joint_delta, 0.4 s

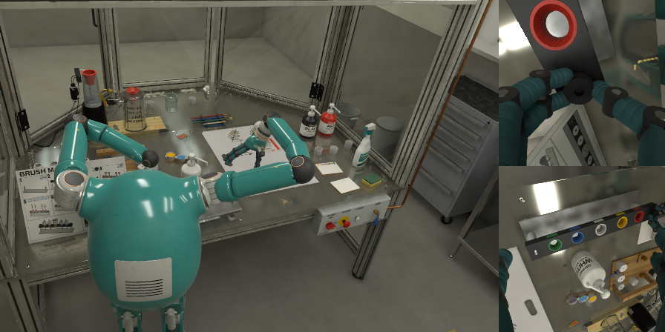R joints 74 131 -58 121 143 -83 -90, 244 -380 343, 4 41 -91, -20 90 39, 126, tips 0 -75 146, 12 74 147, -12 74 147. L joints 104 31 -91 124 -90 71 -74, 259 -8 124, 0 1 -100, -99 12 0, 15, tips 0 16 144, 12 -16 145, -12 -16 145. Torso joints 487. Base. Camera -1117 -80 1334, 79 -19 -58, -16 -98 11

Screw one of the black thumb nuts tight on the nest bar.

R500500500500500500500500t500500500i500500500m500500500 L504502497499503497259485t500480491i500516494m500515494 B500500500
